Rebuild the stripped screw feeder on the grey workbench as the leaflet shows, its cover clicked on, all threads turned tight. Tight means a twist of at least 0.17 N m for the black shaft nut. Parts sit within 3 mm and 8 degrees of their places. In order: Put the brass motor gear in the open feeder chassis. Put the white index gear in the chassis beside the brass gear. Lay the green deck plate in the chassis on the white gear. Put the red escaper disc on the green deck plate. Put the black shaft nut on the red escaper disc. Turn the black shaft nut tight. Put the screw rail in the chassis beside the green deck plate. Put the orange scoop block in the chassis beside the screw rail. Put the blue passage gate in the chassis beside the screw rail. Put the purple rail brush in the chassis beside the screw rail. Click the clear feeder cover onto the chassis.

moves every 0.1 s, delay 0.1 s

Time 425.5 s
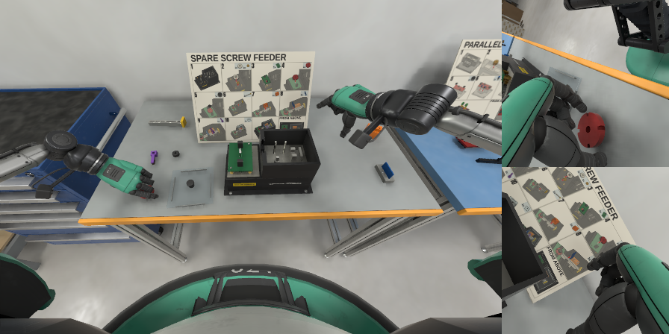C553 R561581353506589545444466575063t515493624i515600626m506543574r490540566l479539559e625545250 L419624317512596524410500544038t515490625i515417626m506456574r490460566l478461559e375549243 E500552

R553501520503488490500
R552503522500489489500
R551505523498489487500
R548509524496489487500
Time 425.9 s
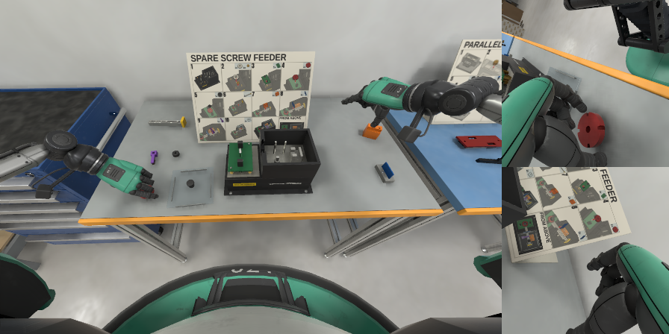C553 R584581362511587548428474564063t515493624i515600626m506543574r490540566l479539559e627539246 L419624317512596524410500544038t515490625i515417626m506456574r490460566l478461559e375549243 E500552

R546512525495490486500
R544516526495491486500
R542522526496491486500
R539527525497491487500
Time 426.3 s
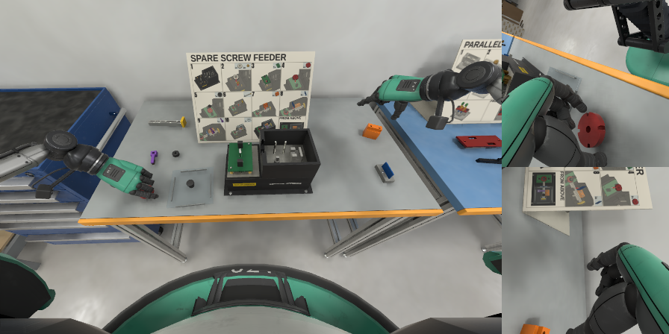C554 R604587372521587545416492554063t515493624i515600626m506543574r490540566l479539559e623546256 L419624317511596524410500544038t515490625i515417626m506456574r490460566l478461559e375549243 E500552

R535532524499492487500
R531534522500493489500
R523534517501494491500
R516530511501496493500
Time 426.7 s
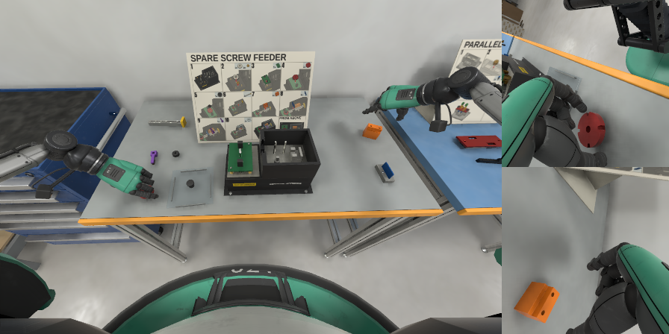C554 R618600381529584546410506544063t515493624i515600626m506543574r490540566l479539559e615553269 L419624317511596524410500544038t515490625i515417626m506456574r490460566l478461559e375549243 E500552

R508524505
R503516502
R500508500
hold
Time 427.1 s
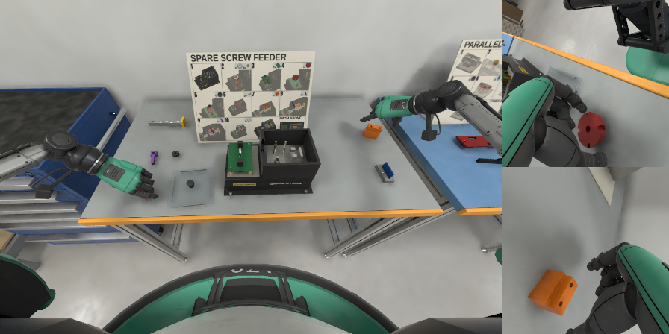C554 R621609384531583547410510542063t515493624i515600626m506543574r490540566l479539559e610556274 L419624317511596524410500544038t515490625i515417626m506456574r490460566l478461559e375549243 E500552

hold
hold
Lt500496500i500504500
hold
Li500504500
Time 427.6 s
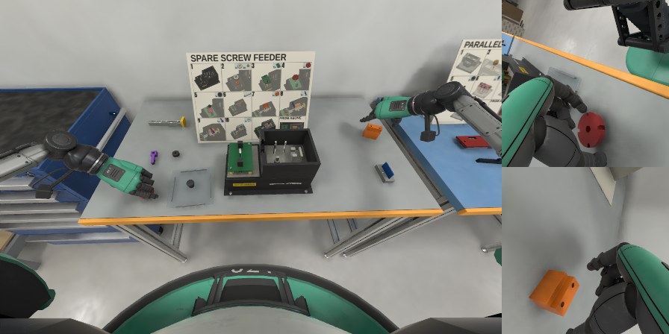C554 R621610384532582547410511542063t515493624i515600626m506543574r490540566l479539559e610556274 L419624317511596524410500544035t515488625i515419626m506456574r490460566l478461559e375549243 E500552

Lt500496500i500505500
Li500505500
Lt500497500i500506500
Lt500496500i500506500
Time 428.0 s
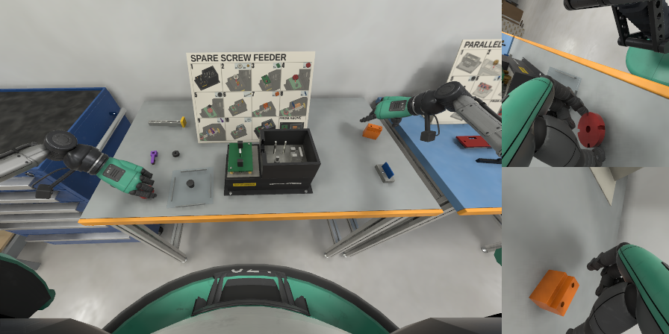C554 R621610384532582547410511542063t515493624i515600626m506543574r490540566l479539559e610556274 L419624317511596524410500544028t515484625i515425626m506456574r490460566l478461559e375549243 E500552

Lt500495500i500506500
Lt500495500i500506500
R500500500 Lt500497499i501504499
Lt500492498i501509498m500500498r500500498l501500499
Lt501487497i502513496m500500497r500500497l501500497
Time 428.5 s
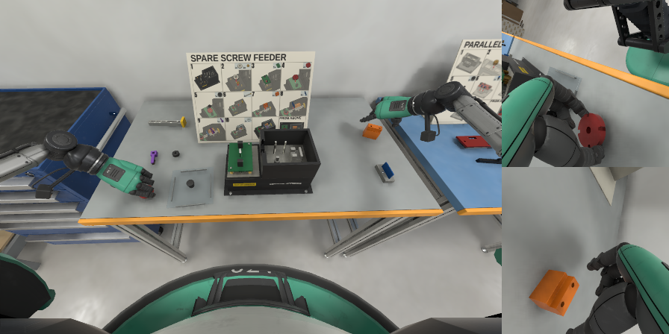C554 R621610384532582547410511542063t515493624i515600626m506543574r490540566l479539559e610556274 L419624317511596524410500544024t515482625i515429626m506456574r490460566l478461559e375549243 E500552

L500498500t501486498i501513497m500500497
L501494500t501486498i501514497m500500497r500500497l501500497
L507487502500498500500i501513497m500500497r500500497l501500498
L516480504500495499500m500500497l500500498
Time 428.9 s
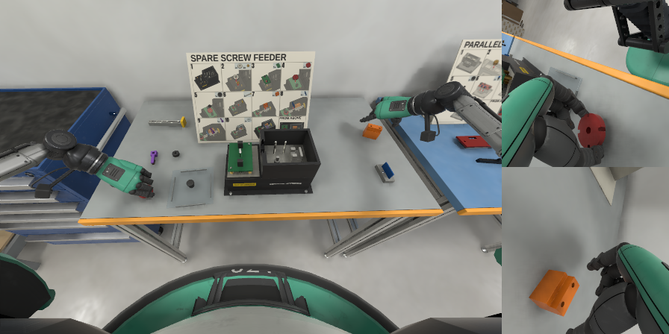C554 R621610384532582547410511542063t515493624i515600626m506543574r490540566l479539559e610556274 L419623317511596524410500544022t515481624i515430625m506456571r490460563l479461556e374549243 E500552

L527475507500492499500m500500497r500500497l500500498
L537473510500489500500
L543473511500486500500m500500497r500499497l500499498
L546473512500485499500
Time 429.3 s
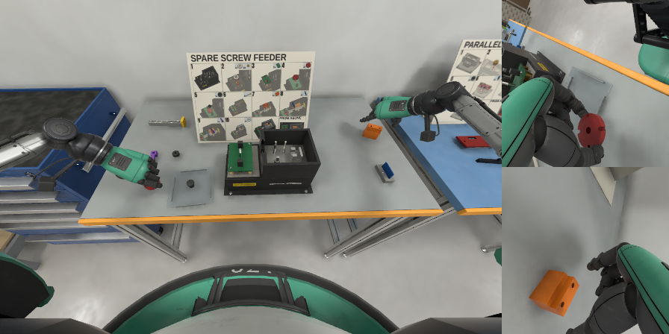C554 R621610384532582547410511542063t515493624i515600626m506543574r490540566l479539559e610556274 L429613320509596525406500534022t515481625i515430625m507456567r490460559l479461554e374548244 E500552

L547474512500485499500m500500497l500499498
L548475513500485500500m500499498r499499498
L548476513500484500500
L548477513501484499500
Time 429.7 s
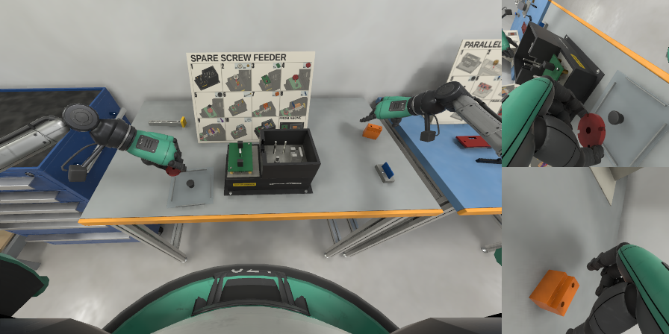C554 R621610384532582547410511542063t515493624i515600626m506543574r490540566l479539559e610556274 L449603325503596526401500513022t515481625i515430625m507456564r490459557l479459552e377554250 E500552

L549479513501484499500m500499499r500498499l500499499
L550481513501484499500
L550483513500484500500
L551484514500484500500
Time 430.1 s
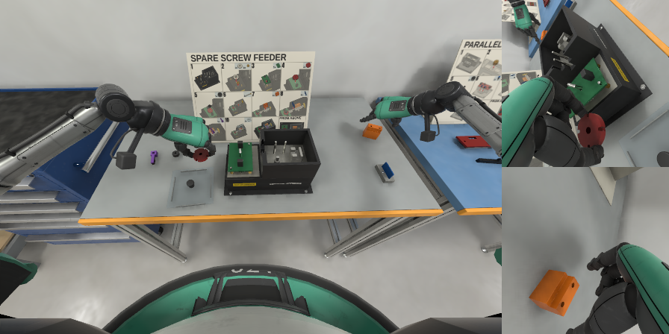C554 R621610384532582547410511542063t515493624i515600626m506543574r490540566l479539559e610556274 L469594331497596527401500490023t515481625i515430625m507455563r490457556l478458551e386563263 E500552

L547487513500485499500
L540493511501487499500
L528499507501490500500
L515504503500494500500
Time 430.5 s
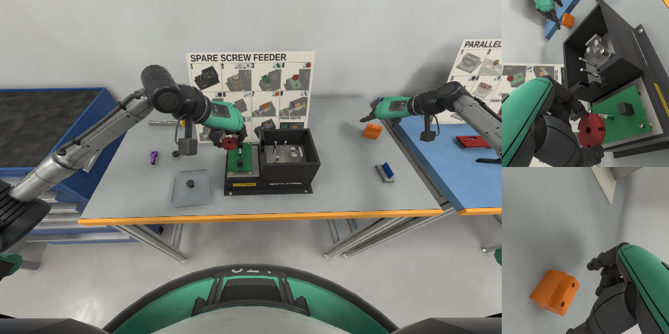C554 R621610384532582547410511542063t515493624i515600626m506543574r490540566l479539559e610556273 L490589336492596526405500468023t515481625i515430625m507455562r490457556l478458550e403569279 E500552

L506505501
L501503500
hold
hold
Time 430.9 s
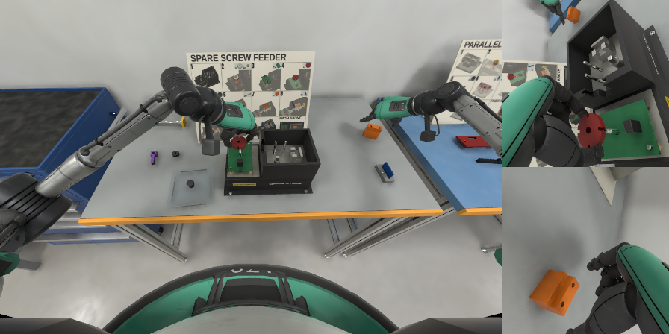C554 R621610384532582547410511542063t515493624i515600626m506543574r490540566l479539559e610556274 L493590337491596525407500464023t515481625i515430625m507455562r490457556l478458550e405570280 E500552

L500500500
L501501501
L502502502500499500500
L502503502500498500500
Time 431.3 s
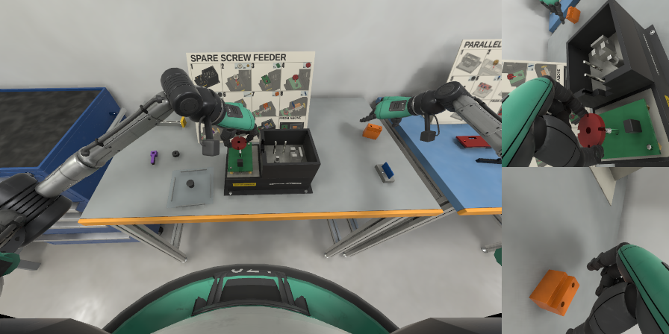C554 R621610384532582547410511542063t515493624i515600626m506543574r490540566l479539559e610556274 L493590337491596525407500464023t515481625i515430625m507455562r490457556l478458550e405570279 E500552

L501503501
L500503500
L500504500
L499505500
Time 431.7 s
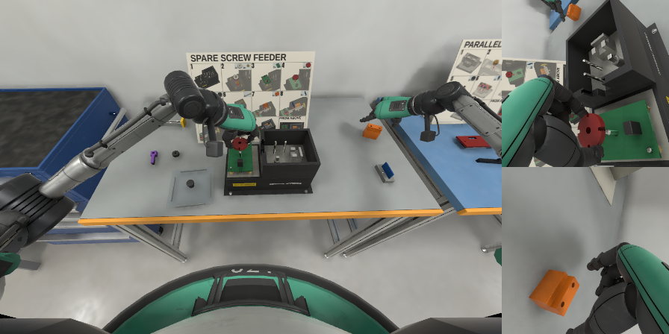C554 R621610384532582547410511542063t515493624i515600626m506543574r490540566l479539559e610556274 L493592338490596525407500463023t515481625i515430625m507455562r490457556l478458550e405571279 E500552

L499505500
L500505500
L500505500
L500505500t500486497
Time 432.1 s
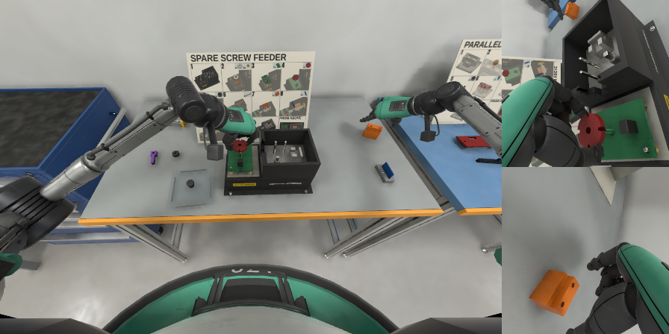C554 R621610384532582547410511542063t515493624i515600626m506543574r490540566l479539559e610556274 L493594338490596525407500463023t515481625i515430625m507455562r490457556l478458550e405571279 E500552

L500505500
L500505500
L500505500
L500505499
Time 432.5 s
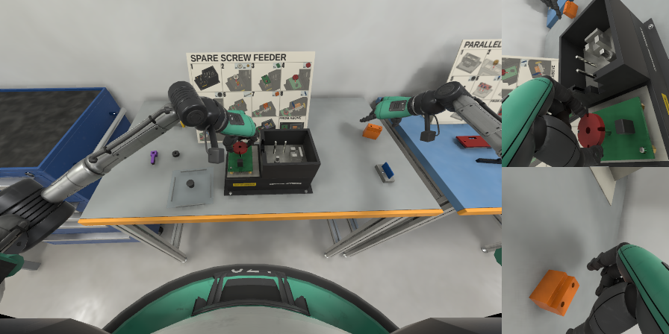C554 R621610384532582547410511542063t515493624i515600626m506543574r490540566l479539559e610556274 L493597338490596525407500463023t515481624i515430625m507455562r490457556l478458550e405572278 E500552

L500506499
L500506500
L500505501
L500505500
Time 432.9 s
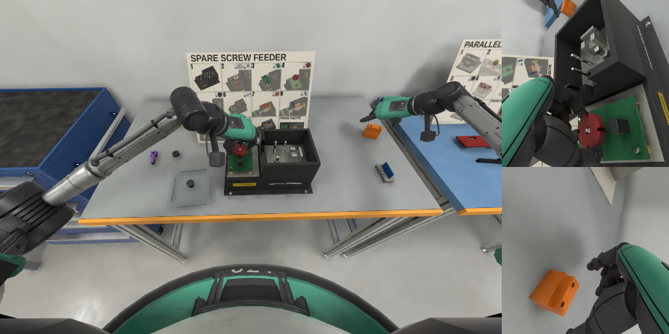C554 R621610384532582547410511542063t515493624i515600626m506543574r490540566l479539559e610556274 L493599338490596525407500463023t515481624i515430625m507455562r490457556l478458550e405573277 E500552

L500505500
L500505500
L500504500
L500503501
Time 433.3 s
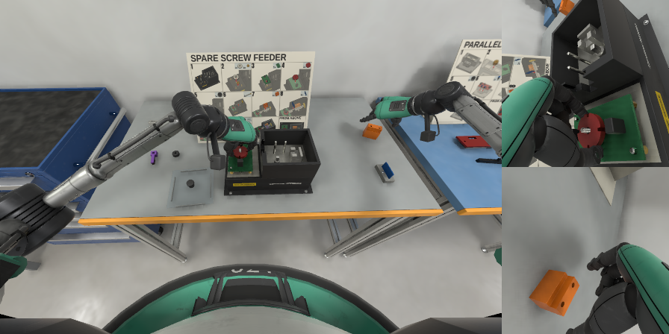C554 R621610384532582547410511542063t515493624i515600626m506543574r490540566l479539559e610556274 L493601338490596525407500463023t515481624i515430625m507455562r490457556l478458550e405574277 E500552

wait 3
Lt501489498i502510498
Lt500496500i500503500
Lt500501500i500499500
Lt500501500i500499500
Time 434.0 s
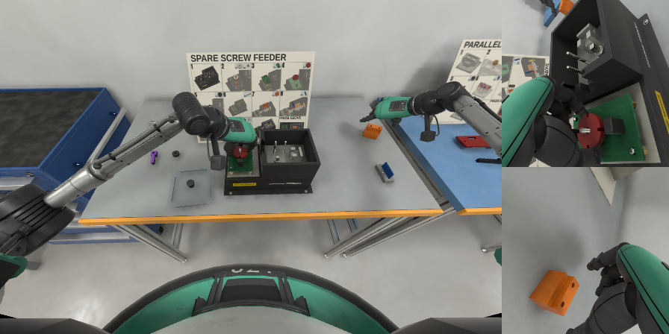C553 R621610384532582547410511542063t515493624i515600626m506543574r490540566l479539559e610556274 L493601338490596525407500463024t515481624i515430625m507455562r490457556l478458550e405574277 E500552

Lt500502500i500498500
Lt500502500i500498500
Lt500505500i500493500m500501502r500501501l500501501
Lt500506500i500491500m500501505r500501502l501503503
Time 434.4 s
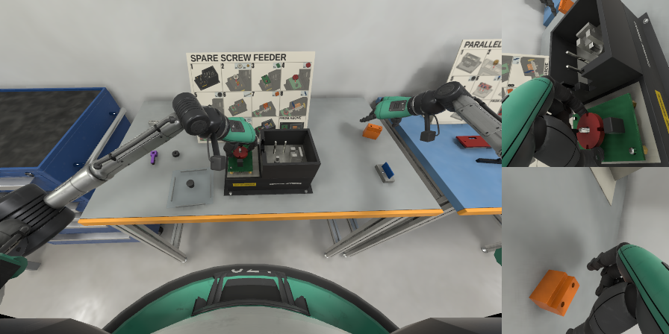C554 R621610384532582547410511542063t515493624i515600626m506543574r490540566l479539559e610556274 L493601338490596525407500463027t515484624i515428625m507455562r490457556l478458550e405574276 E500552

Lt500503500m500501506r500502506l500501504
Lm500500506r500501504l500501503
Lm500500506r500503504l501500506
Lm500501505r500502503l501501504
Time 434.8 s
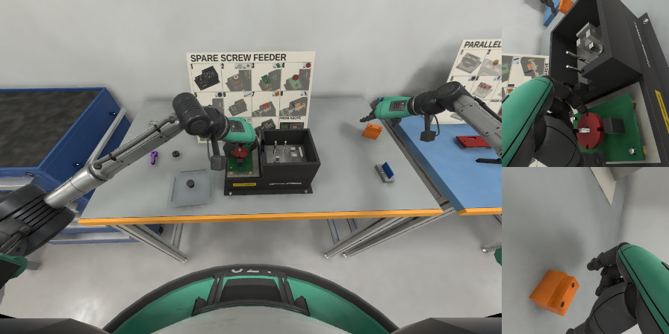C554 R621610384532582547410511542063t515493624i515600626m506543574r490540566l479539559e610556274 L493601338490596525407500463036t514488624i515419625m507456569r490459560l478460554e405574277 E500552

Lr500501503l501500504
Lm500500502r500500502
L499498499r500500502
L499494499r500499502
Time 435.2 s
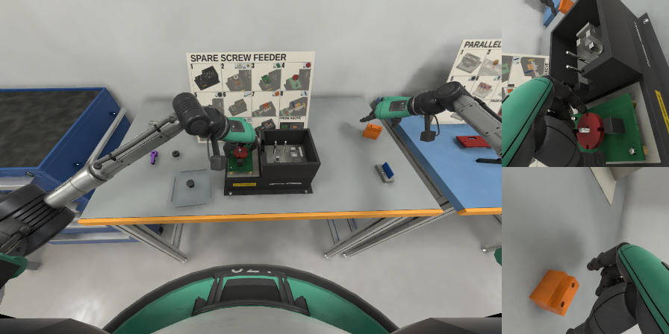C554 R621610384532582547410511542063t515493624i515600626m506543574r490540566l479539559e610556274 L493601338490596525407500463035t514488624i515419625m507456574r490461564l479461559e405574276 E500552

L499489500t500499500
L495484501501499498500
L489481503503498495500
L479484505507496491500
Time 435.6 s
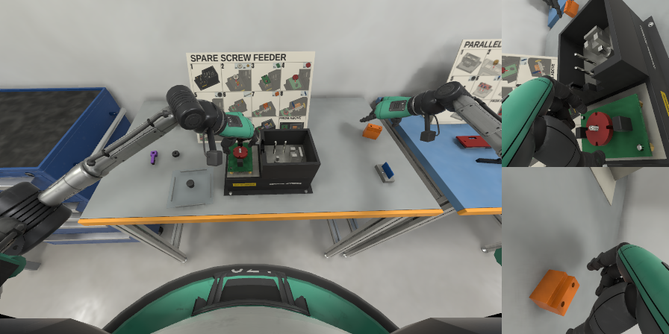C554 R621610384532582547410511542063t515493624i515600626m506543574r490540566l479539559e610556274 L492596338492596526408503462035t515487624i515419625m507456574r490460566l479461559e404573277 E500552

L470488507509495488500e467492471
Re502497500 L463491509510493488500
L458493511510491489500
L454495513507488491500
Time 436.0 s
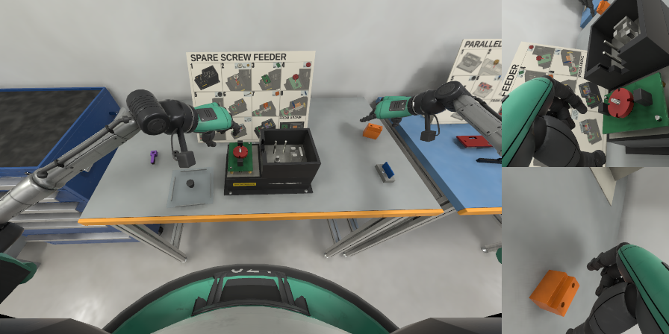C554 R621609384532582547410511542063t515493624i515600626m506543574r490540566l479539559e611556274 L479591342504593538413522456035t515487624i515419625m507456574r490460566l479461559e392569266 E500552

L452498515504485493500
L450503516501484495500
L451508516498484497500
L455514516494484499500
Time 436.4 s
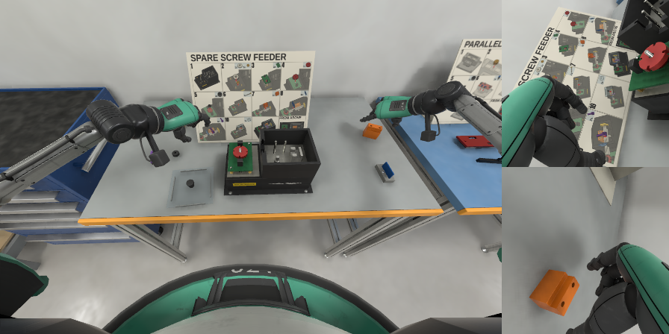C554 R621609384532582547410511542063t515493624i515600626m506543574r490540566l479539559e611555274 L459591348504590543427532440035t515487624i515419625m507456574r490460566l479461559e382563254 E500552

L460519515490485500500
L466524513486488499500
L471526512484490499500
L475528511483491499500
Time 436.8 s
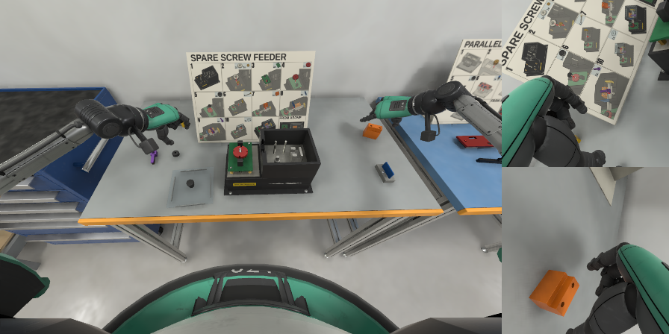C554 R621609384532582547410511542063t515493624i515600626m506543574r490540566l479539559e611555274 L443600354499596528441522422035t515487624i515419625m507456574r490460566l479461559e381561252 E500552

L478529510483492498500
L482530508485494498500
L486528506488496498500
L491522504493497499500
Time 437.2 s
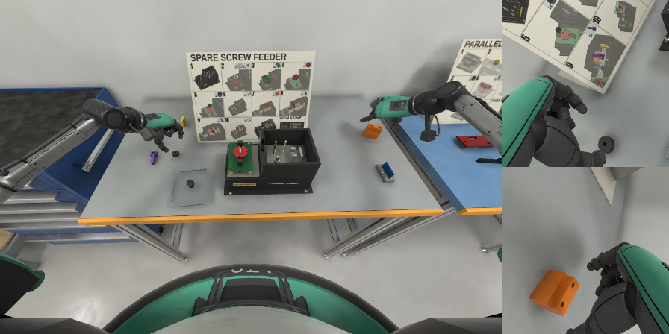C554 R621609384532582547410511542063t515493624i515600626m506543574r490540566l479539559e611555273 L434612357500600505449504414035t515487624i515419625m507456574r490460566l479461559e385565258 E500552

L496515501497498500500
L499507500
hold
L500500500500500500500
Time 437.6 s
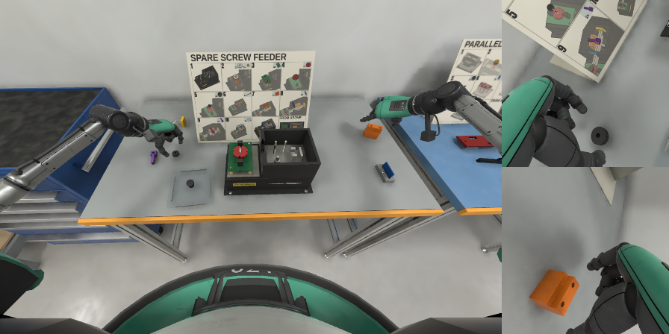C554 R621609384532582547410511542063t515493624i515600626m506543574r490540566l479539559e611555274 L432618357500600500451500413035t515487624i515419625m507456574r490460566l479461559e387567260 E500552

hold
L500500500t500497500i500503500
L499503500t500495500i500505500
L497508499
L497512498t500496500i500505500
L498514499t500496500i500505500
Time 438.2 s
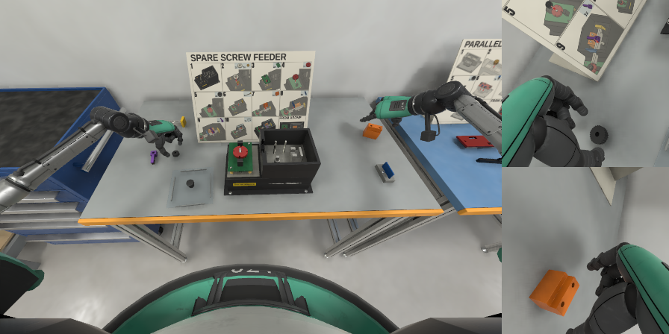C554 R621609384532582547410511542063t515493624i515600626m506543574r490540566l479539559e611555274 L432620357500600500451500413029t515483624i515423625m507456574r490460566l479461559e387567259 E500552

L499512500t500496500
L500508500i501504499
Lt500499500i500501500
hold
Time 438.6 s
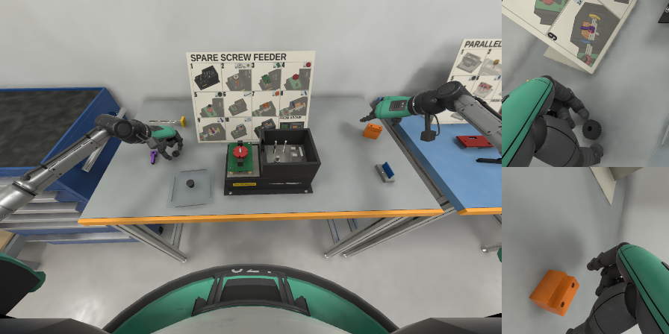C554 R621609384532582547410511542063t515493624i515600626m506543574r490540566l479539559e611555274 L432625357500600500451500413022t515479624i515428625m507456574r490460566l479461559e388569259 E500552

hold
Lt500495500i500505500
hold
Lt500495500i500506500
Lt500495500i500505500
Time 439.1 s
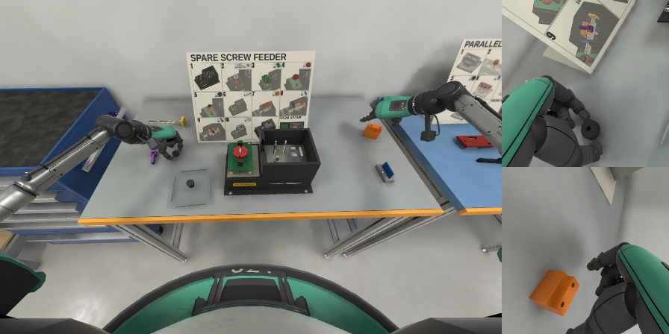C554 R621609384532582547410511542063t515493624i515600626m506543574r490540566l479539559e611555274 L432625357500600500451500413016t515475624i515432625m507456574r490460566l479461559e388569259 E500552

Lt500496500i500505500
Lt500495500i500506500
Lt500497499i500504499
Lt501492498i502508497m500500498r500500498l500500499
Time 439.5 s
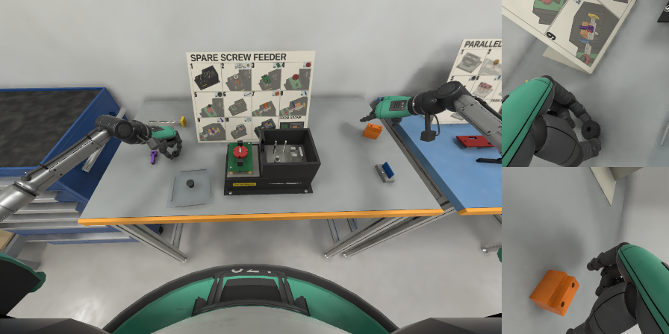C554 R621609384532582547410511542063t515493624i515600626m506543574r490540566l479539559e611555274 L432625357500600500451500413011t515472625i515436626m507456574r490460566l479461559e388569259 E500552

Lt501488496i502513495m500500497r500500497l500500497
Lt501487496i502512496
L500498500t501486496m500500497r500500497l501500497
L501494499t501491498i501508498m500500497r500500497l501499498
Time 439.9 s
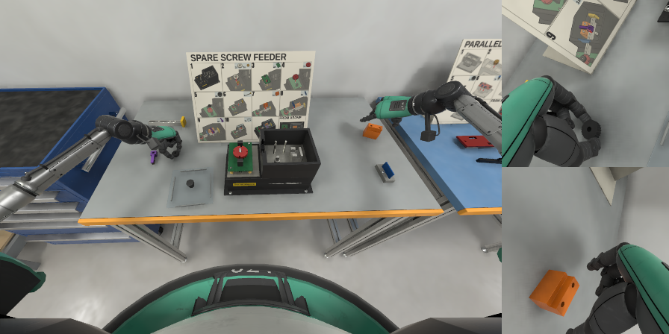C554 R621609384532582547410511542063t515493624i515600626m506543574r490540566l479539559e611555274 L432625357500600500451500413010t515471624i515437625m507456572r490460563l479461557e388569259 E500552

L506486498t501495499i501505499m500500497l501499498
L515479495m500500497r500500497l500500498
L525474492m500500497r500499498l500500498
L535471489l500499499
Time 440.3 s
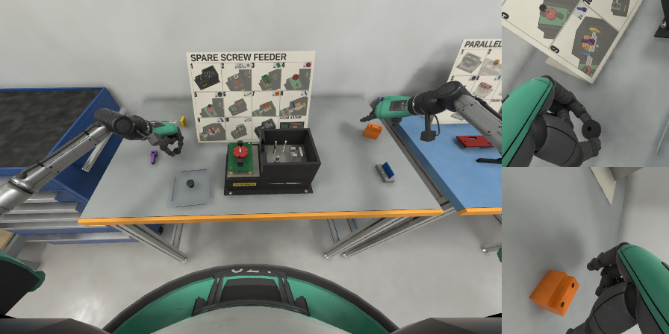C554 R621609384532582547410511542063t515493624i515600626m506543574r490540566l479539559e611555274 L437617355500600500451500413011t515472624i516436625m507456567r490460559l479460554e387567259 E500552

L541470487t500493498i500507498m500500498l500499499
L544471486t501491498i501508498m500500498r499499499l500499499
L545472485t501490498i501510498m500499498r499499498l500499498
L545474485t501489497i502511497m500499498
